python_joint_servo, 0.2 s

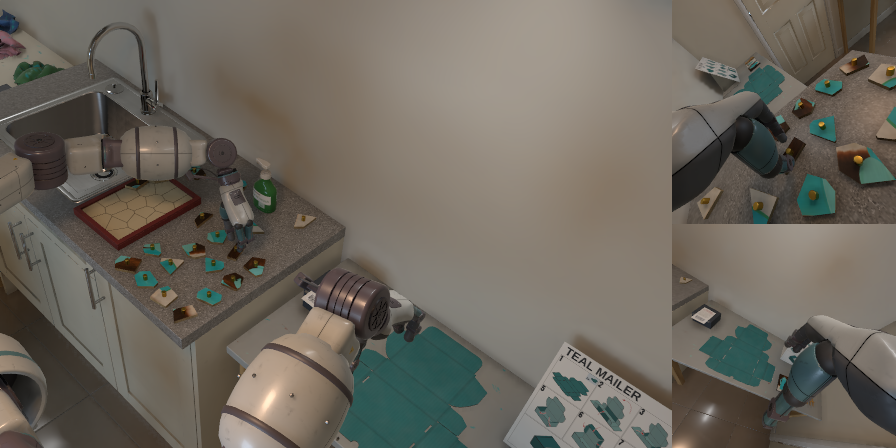R joints 28 105 17 100 101 -73 15, 606 -571 1354, 0 0 -100, 100 0 0, 119, tips 21 -14 152, 30 130 154, 6 130 155. L joints 103 31 -85 62 118 -73 -72, 844 117 956, 0 0 -100, 12 99 0, 14, tips 21 -34 153, 23 -82 155, 9 -55 93. Torso joints 478. Base. Camera -17 -980 2286, 57 49 -66, 71 -70 10
right.servo_j([0.495, 1.839, 0.305, 1.752, 1.756, -1.276, 0.266])
right.gripper.move(0.119)
right.move_thumb(0.021, -0.014, 0.152)
right.move_index(0.030, 0.130, 0.154)
right.move_middle(0.006, 0.130, 0.155)
left.servo_j([1.803, 0.536, -1.482, 1.081, 2.051, -1.268, -1.260])
left.gripper.move(0.014)
left.move_thumb(0.021, -0.034, 0.153)
left.move_index(0.023, -0.082, 0.155)
left.move_middle(0.009, -0.055, 0.093)
torso.move(0.478)
base.move(0.000, 0.000, 0.000)

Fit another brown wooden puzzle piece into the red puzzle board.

right.servo_j([0.494, 1.840, 0.305, 1.752, 1.757, -1.275, 0.266])
left.servo_j([1.796, 0.531, -1.480, 1.069, 2.049, -1.267, -1.269])
left.gripper.move(0.007)
left.move_thumb(0.021, -0.039, 0.153)
left.move_index(0.023, -0.075, 0.155)
left.move_middle(0.009, -0.055, 0.092)
